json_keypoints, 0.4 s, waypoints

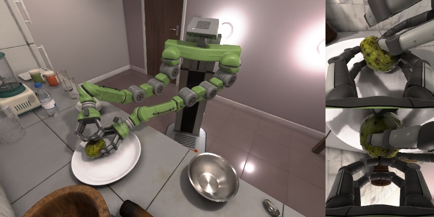R 775 -388 102, 74 45 -50, -53 85 -1, 0, tips 19 -8 130, 18 7 130, -18 5 129, -18 -5 129. L 749 -378 48, 81 -54 -23, -56 -83 0, 82, tips 19 48 147, 18 -50 147, -18 -38 147, -18 53 147. Camera 1094 2 612, -76 -19 -62, -26 97 3
{"right": {"points": [686.6, -442.8, 161.2, 780.7, -396.9, 101.6, 770.2, -379.9, 101.4], "thumb": [18.8, -8.3, 129.9], "index": [18.4, 7.3, 130.2], "middle": [-18.4, 5.3, 128.9], "ring": [-18.4, -5.1, 129.2]}, "left": {"points": [652.6, -312.9, 75.4, 720.9, -420.4, 47.6, 777.9, -335.7, 47.7], "thumb": [18.6, 47.8, 147.0], "index": [18.4, -50.2, 146.7], "middle": [-18.4, -38.2, 146.7], "ring": [-18.4, 52.8, 146.7]}}

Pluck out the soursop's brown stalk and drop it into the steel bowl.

{"right": {"points": [688.4, -440.2, 169.8, 782.9, -394.9, 110.6, 772.1, -377.4, 110.2], "thumb": [18.6, 2.7, 121.6], "index": [18.4, -12.4, 115.6], "middle": [-18.4, -11.7, 116.9], "ring": [-18.4, 12.8, 116.3]}, "left": {"points": [651.1, -313.1, 72.9, 723.4, -414.3, 44.2, 772.3, -341.9, 44.8], "thumb": [17.1, 35.8, 145.9], "index": [20.4, -26.2, 144.7], "middle": [-16.4, -21.0, 143.7], "ring": [-16.4, 31.2, 146.0]}}
